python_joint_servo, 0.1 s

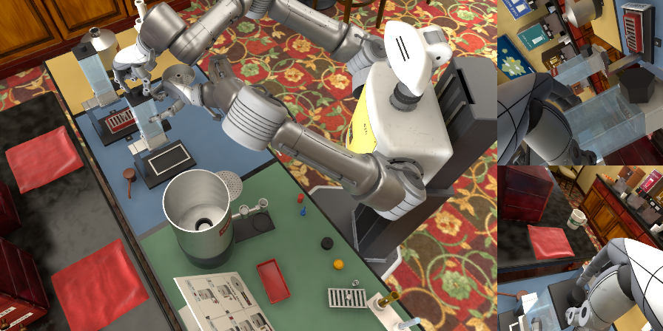R joints 108 39 -75 84 75 -86 78, 752 -31 382, 3 4 -100, 99 -17 2, 20, tips 14 26 134, 16 76 136, 7 47 77, -11 44 69. L joints 122 24 -108 91 -143 71 -146, 744 -38 287, 79 58 -20, -59 81 1, 55, tips 13 -15 134, 26 -86 135, 7 -86 135, -11 -47 60. Torso joints 594. Base. Camera 411 625 1076, 3 -53 -85, -100 -6 0
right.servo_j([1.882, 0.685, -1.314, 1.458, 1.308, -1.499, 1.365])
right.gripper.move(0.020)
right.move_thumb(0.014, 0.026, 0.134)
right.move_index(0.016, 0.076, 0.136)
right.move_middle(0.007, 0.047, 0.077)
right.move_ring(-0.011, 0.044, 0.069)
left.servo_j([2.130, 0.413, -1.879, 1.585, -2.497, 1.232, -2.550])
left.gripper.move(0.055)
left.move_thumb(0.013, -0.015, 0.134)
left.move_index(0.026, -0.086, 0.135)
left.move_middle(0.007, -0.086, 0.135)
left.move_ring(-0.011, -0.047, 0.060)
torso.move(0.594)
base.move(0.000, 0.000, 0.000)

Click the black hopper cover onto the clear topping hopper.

right.servo_j([1.884, 0.683, -1.313, 1.452, 1.310, -1.501, 1.361])
right.move_thumb(0.014, 0.025, 0.134)
right.move_middle(0.007, 0.047, 0.079)
right.move_ring(-0.011, 0.043, 0.070)
left.servo_j([2.125, 0.411, -1.881, 1.585, -2.498, 1.232, -2.546])
left.gripper.move(0.040)
left.move_thumb(0.012, -0.038, 0.130)
left.move_index(0.025, -0.075, 0.134)
left.move_middle(0.007, -0.075, 0.133)
left.move_ring(-0.011, -0.046, 0.060)
